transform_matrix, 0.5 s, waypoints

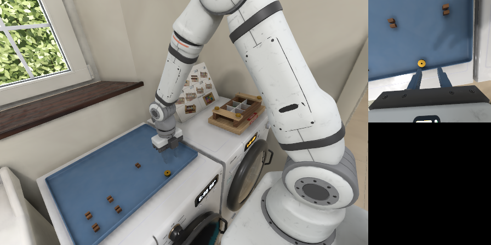R 487 59 940, -1 -1 -100, -9 -100 1, 40. Base. Camera 78 351 1424, 61 -57 -54, -71 -70 -7
matrix: 0.996 -0.094 -0.006 0.487 -0.094 -0.996 -0.006 0.059 -0.006 0.006 -1.000 0.940; gripper: 0.040
base: 0.000 0.000 0.000

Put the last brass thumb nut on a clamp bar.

matrix: 1.000 0.015 -0.004 0.489 0.015 -1.000 0.001 0.086 -0.004 -0.002 -1.000 0.906
